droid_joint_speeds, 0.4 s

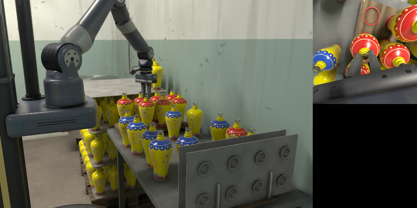R joints -33 52 80 0 48 0, 477 272 211, 0 0 -100, -54 84 0, 21. Torso joints 472. Base. Camera 25 -1059 504, 35 91 -23, 93 -36 -1

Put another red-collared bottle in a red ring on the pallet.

[0.00, 0.00, 0.01, -0.01, -0.02, 0.01, 0.57, 0.000, 0.000, 0.000, 0.000]
